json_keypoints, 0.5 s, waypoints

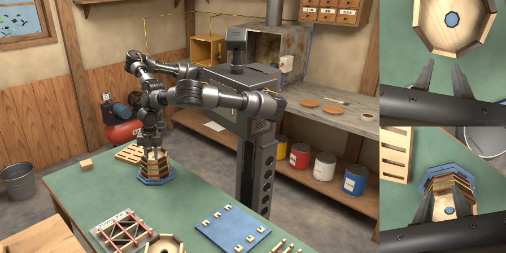R 425 -171 155, 0 0 -100, -81 58 0, 32. L 511 -49 154, 0 0 -100, -81 58 0, 32. Base. Camera 973 1084 920, -46 -77 -45, -85 53 -3
{"right": {"points": [424.9, -170.7, 274.6, 445.9, -185.8, 154.6, 403.7, -155.5, 154.6]}, "left": {"points": [510.5, -48.7, 274.2, 489.4, -33.9, 154.1, 532.1, -64.3, 154.3]}, "base": [0.0, 0.0, 0.000]}

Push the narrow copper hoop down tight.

{"right": {"points": [426.0, -169.6, 259.8, 447.0, -184.7, 139.7, 404.8, -154.5, 139.8]}, "left": {"points": [510.3, -49.3, 251.8, 489.2, -34.6, 131.7, 531.9, -65.0, 131.9]}}
